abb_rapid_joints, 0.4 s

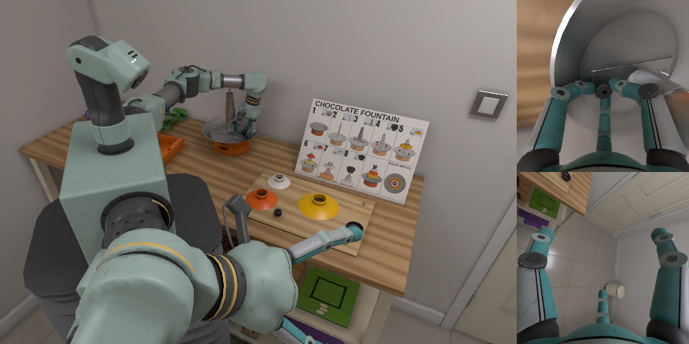R joints 96 116 -36 135 -88 92 -126, 259 -404 446, 80 19 -57, 46 -81 36, 142, tips 0 -82 147, 71 41 147, -71 41 147. L joints 87 63 -97 64 120 -112 21, 462 598 91, -19 17 -97, -94 26 23, 20, tips 0 19 146, 11 -14 145, -16 -4 144. Torso joints 415. Camera 103 -636 820, 26 76 -59, 95 -32 0
T_ROB_R: MoveAbsJ [95.8,116.3,-36.2,135.5,-87.6,91.7,-126.0], vmax, fine, tool0;
T_ROB_R: g_MoveTo 142.1;
T_ROB_R: Set_thumb [0.0,-81.8,146.7];
T_ROB_R: Set_index [70.7,40.7,146.7];
T_ROB_R: Set_middle [-70.7,40.7,146.7];
T_ROB_L: MoveAbsJ [87.0,63.4,-97.2,64.0,119.9,-111.7,21.1], vmax, fine, tool0;
T_ROB_L: g_MoveTo 19.6;
T_ROB_L: Set_thumb [0.0,18.8,145.8];
T_ROB_L: Set_index [10.6,-14.4,144.9];
T_ROB_L: Set_middle [-16.0,-4.5,144.5];
Set_torso [415.2];

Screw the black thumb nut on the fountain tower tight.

T_ROB_L: MoveAbsJ [86.9,63.4,-97.0,64.0,119.8,-112.0,19.7], vmax, fine, tool0;
T_ROB_L: g_MoveTo 4.8;
T_ROB_L: Set_thumb [0.0,2.9,137.8];
T_ROB_L: Set_index [-3.7,5.1,133.5];
T_ROB_L: Set_middle [3.1,-0.5,135.0];
